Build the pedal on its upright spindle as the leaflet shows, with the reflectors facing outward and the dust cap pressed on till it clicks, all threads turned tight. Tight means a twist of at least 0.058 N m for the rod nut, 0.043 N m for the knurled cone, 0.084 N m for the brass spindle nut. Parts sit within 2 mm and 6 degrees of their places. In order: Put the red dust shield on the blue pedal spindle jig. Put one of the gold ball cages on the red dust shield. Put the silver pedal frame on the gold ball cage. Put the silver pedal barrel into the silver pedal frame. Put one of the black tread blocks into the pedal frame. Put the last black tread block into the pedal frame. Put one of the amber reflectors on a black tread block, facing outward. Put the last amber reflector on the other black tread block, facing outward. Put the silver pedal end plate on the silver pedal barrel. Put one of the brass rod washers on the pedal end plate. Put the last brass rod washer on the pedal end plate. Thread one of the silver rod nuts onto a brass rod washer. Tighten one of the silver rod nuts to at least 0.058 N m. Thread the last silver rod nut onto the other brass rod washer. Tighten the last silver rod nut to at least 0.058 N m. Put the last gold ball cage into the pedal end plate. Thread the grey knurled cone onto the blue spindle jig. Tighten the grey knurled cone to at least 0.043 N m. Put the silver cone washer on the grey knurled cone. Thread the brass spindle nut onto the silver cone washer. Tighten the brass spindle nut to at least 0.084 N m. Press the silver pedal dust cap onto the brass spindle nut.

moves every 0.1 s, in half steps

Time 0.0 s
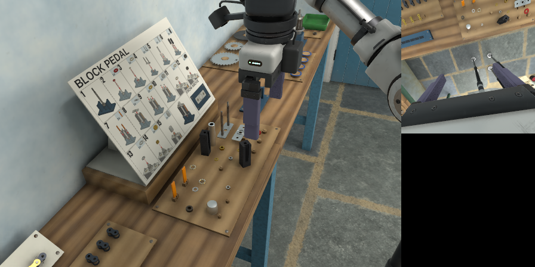C537 R521578361500600500545500589110e549541443

R500500500500500500460
R500506510500498500460
R503514526500496500460
R507524551500494500500
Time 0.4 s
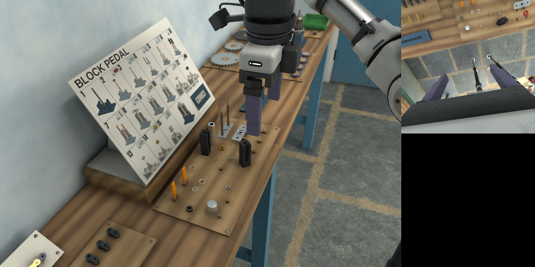C537 R521580364500600500543500590090e551543445

R509534575500490500460
R510544589500488500460e574546556
R511548594500488500466e595532552
R512546595502488499500e608520544
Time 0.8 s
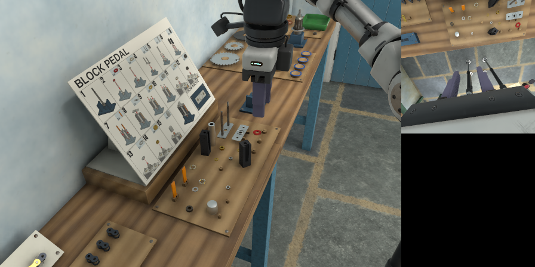C537 R523589384500600499535500594035e566554457

R514546597502486499500e613514535
R512548598501486502500e614516527
R512548598501486502500e608514516
R512548598502488499500e592528513
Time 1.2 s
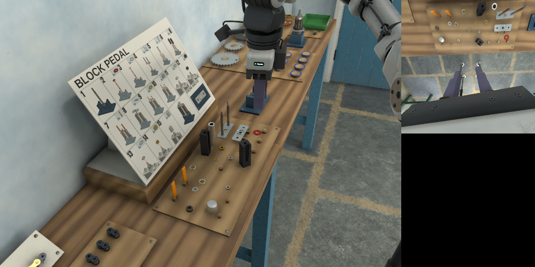C537 R526600405500600500525500597035e590557463

R512548595502488499500e587524507
R511552594500486500500e580522500
R511554594501486502500e571532499
R511558591503488500500
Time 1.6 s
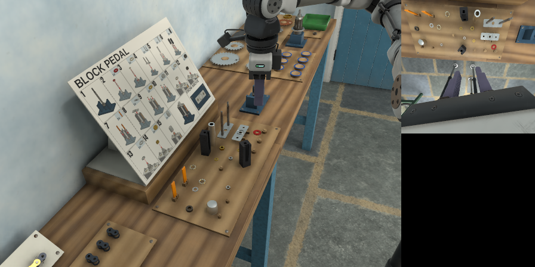C537 R529612426500600500515500599035e608564464

R510562589502488499500
R509568585500486500500
R510574579501486502500
R509580572503486500500e529542495
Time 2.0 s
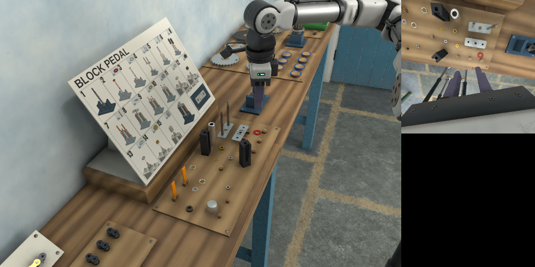C537 R531627444500600499505501600035e617577463

R507586563502488499500
R504590550500488500500
R503594536501488502500
R503582523503490500500e505536496
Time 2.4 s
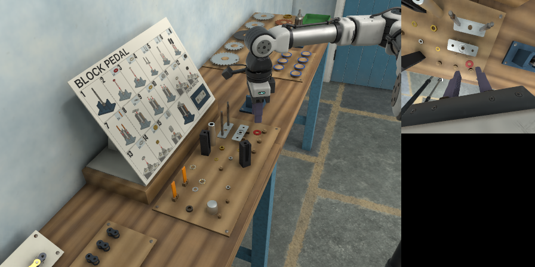C537 R532647454500600500496500600035e621587462

R500558510502492499500e502522499
R498532501e500510500
R500514500501498502500e502504499
Re502502499
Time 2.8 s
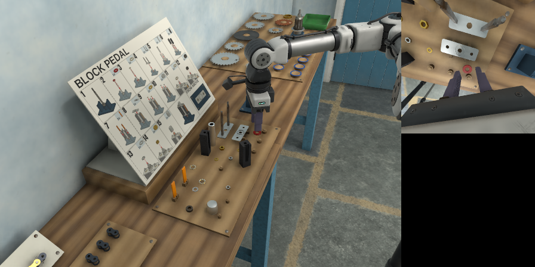C537 R532653454500600500493500600035e622590462

R500500500500500500500
hold
hold
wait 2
R497510497
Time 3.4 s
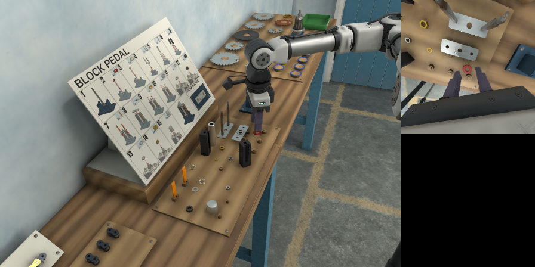C537 R532653454500600500493500600035e622590462

R498522494
R498526494
R499524498
R500518500
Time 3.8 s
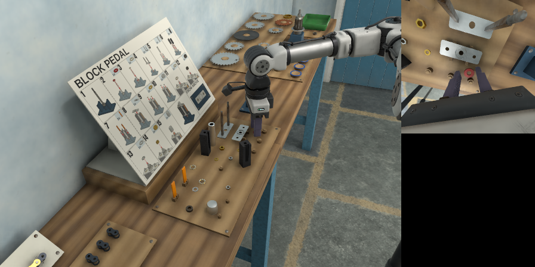C537 R531658453500600500493500600035e621593462

R501512502
hold
R500502500
R500502500500500500497
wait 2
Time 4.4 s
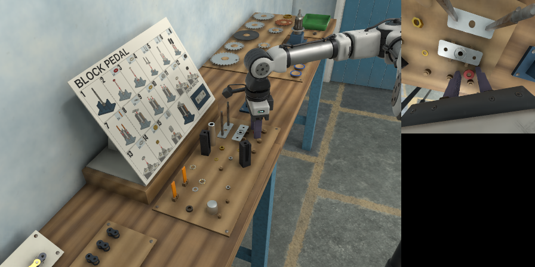C537 R532659454500600500493500600035e621594462

hold
R498502501500500500497
hold
R500502503500500500497
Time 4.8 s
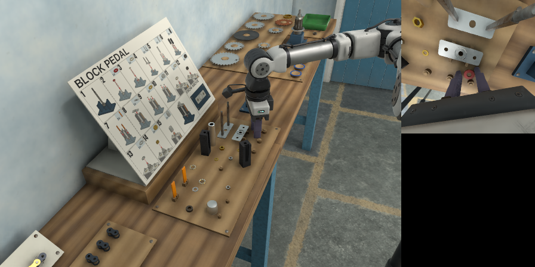C537 R532659453500600499492501600030e621594462

hold
R500502500502500499497
hold
R500502500500500500497
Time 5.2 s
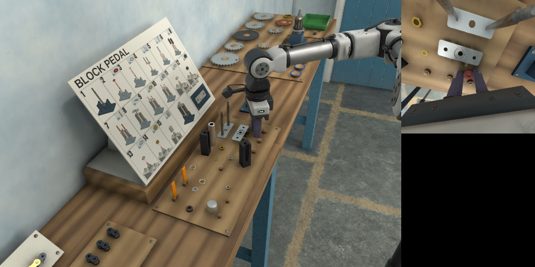C537 R532659454500600500492500600025e621594462

hold
hold
hold
R498486501
R500466503500498500500
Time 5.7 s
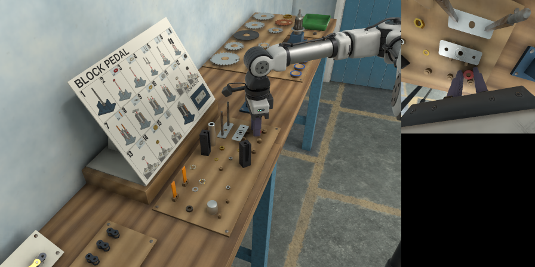C537 R531657454500600500492500600024e621594462

R501440514500482500500
R504424527500464500500e507454502
R504420546500452500500e506448501
R505424563500448500500
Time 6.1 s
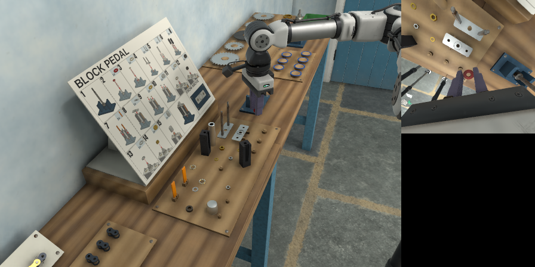C537 R532641462500600500464500593024e622585462

R508430573500448500500
R509434578500446500500
R508434581500446500500
R508438581500446500500
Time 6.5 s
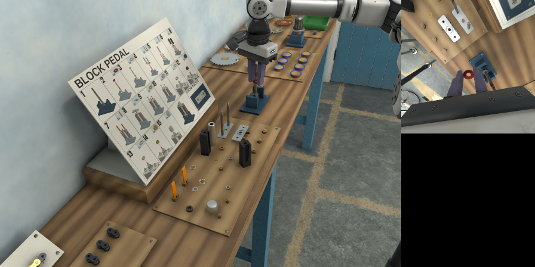C537 R534627479500600499431500572024e622578462

R507442579502448499500e484466503
R506448572502452499500
R507466556500464500500
R504486537500476500497
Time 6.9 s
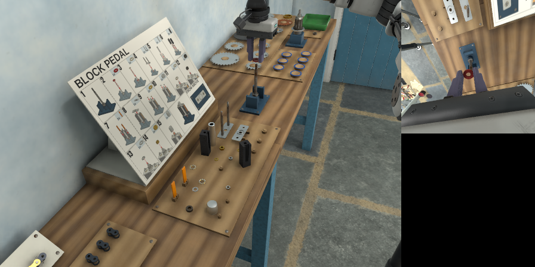C537 R535617493500600499412500547024e619573463

R502498522503486500500
hold
R500500500500500500500
hold
hold
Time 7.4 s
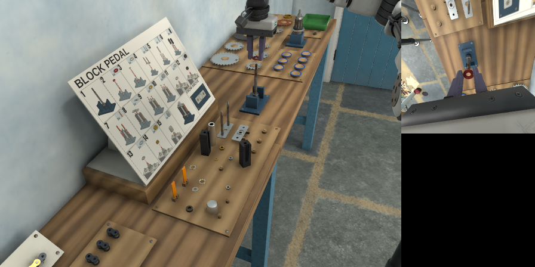C537 R535617494500600500410500543024e618573463

hold
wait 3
R502514506500500500508
R505524509
R504524505
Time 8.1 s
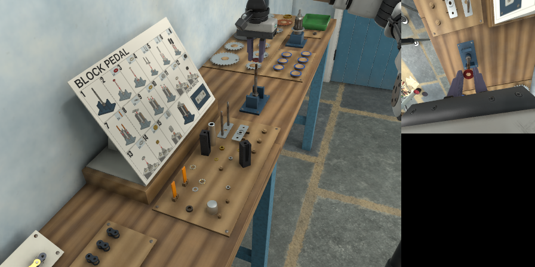C537 R536620495500600500410500543024e619575463

R501518502
R500516500
R500516500
R500520500e503502500
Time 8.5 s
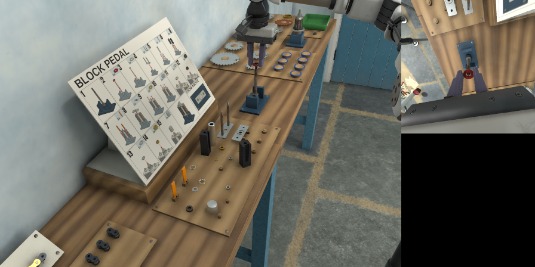C537 R536624495500600500410500543024e619577463

R500524500
R500526500
R500528500502500499500
R500532500512500496500
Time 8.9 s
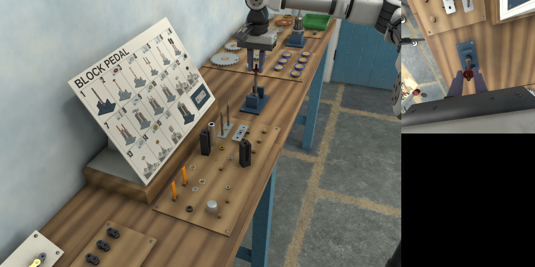C537 R536629496500600500410500544024e619579463

R500536500521500491500
R500540500526500487500
R498540501527500486500
R498540501527500486500e487490503
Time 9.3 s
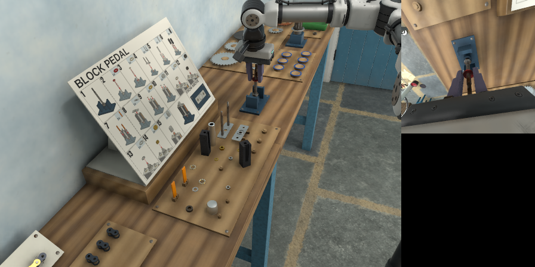C537 R536638496509598518410500544023e618579463

R500538500524500488500
R500538500515500493500
R500538500
R500536500
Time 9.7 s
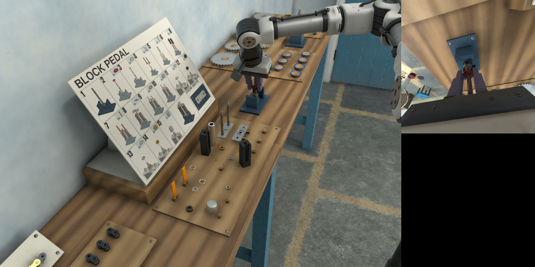C537 R536646496515594530410500544023e616580464

R500526500
R500518500
R500512500
R500506500
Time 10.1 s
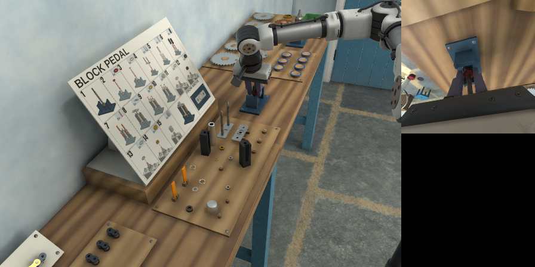C537 R536650496514594530410500544023e616582464

hold
hold
R500504500500500500512
hold
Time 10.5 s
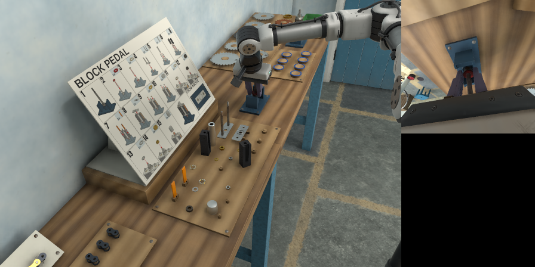C537 R536650496514594530410500544023e616582464

hold
hold
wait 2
R500498500
hold
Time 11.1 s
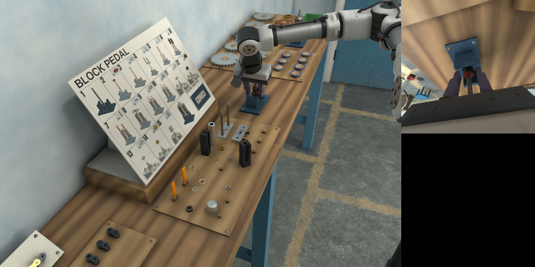C537 R536651496514594530410500544035e616583464

hold
hold
R500484500
R500464500
R500438500e502462499
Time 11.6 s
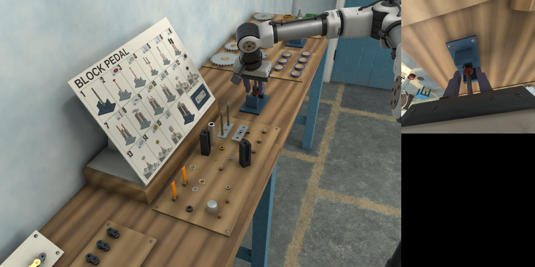C537 R536648496514594530410500544035e616581464

R500418500
R500404500
R499404496498500501497
R492410483496498501496e496456495
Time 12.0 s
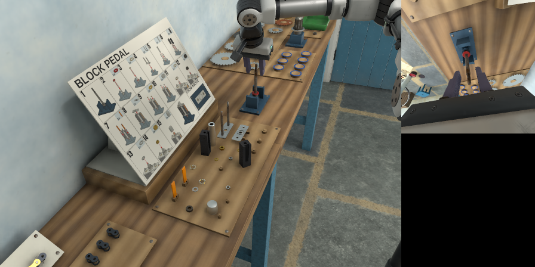C537 R536630496514594530410500544035e617571463

R482426468496498501500e488462497
R468466441494496502500e478482502
R458504419493496503497e474502506
R454522411493496503500e466516509
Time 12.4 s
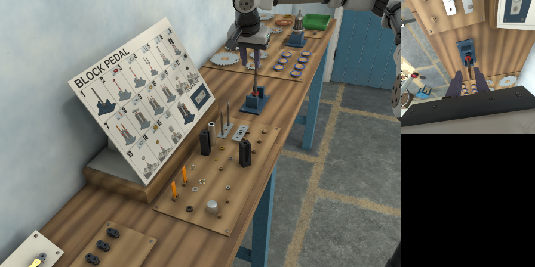C537 R530619483511596526409500541028e613566463

R453526410490496503500e462518510
R453526410490494503500e461514509
R455528408491494505500e455520508
R453528410491496505500e452522508
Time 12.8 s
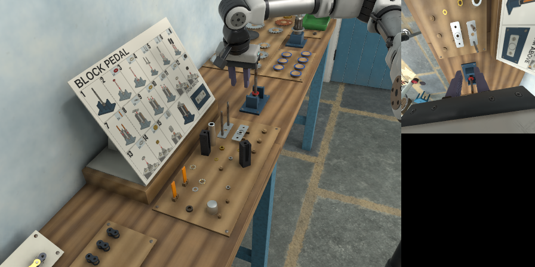C537 R520624463508598520407500538028e604570465

R453526410490496503500e445516505
R455524408490494503500
R455524408491494505500
R453526410491496505500
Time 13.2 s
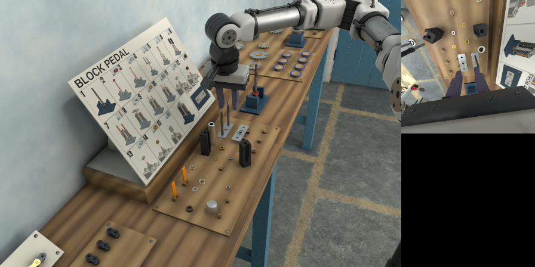C537 R511629446505599514406500535028e591575466

R453526410491496502500e429518495
R453526410491494502500e430516492
R453524410491494505500e430520490
R455524408491496505500e429526485
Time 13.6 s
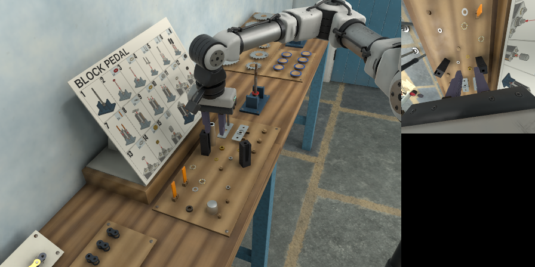C537 R499635423502600507405500531028e576579464

R456526410490496503500e428522481
R459532417490496503500
R465538431493496503500
R480540459
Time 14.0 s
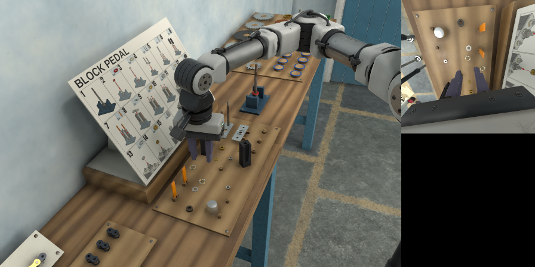C537 R491642406500600501404500528028e562585460

R493536485498498501500
R499520498
R498506501
hold
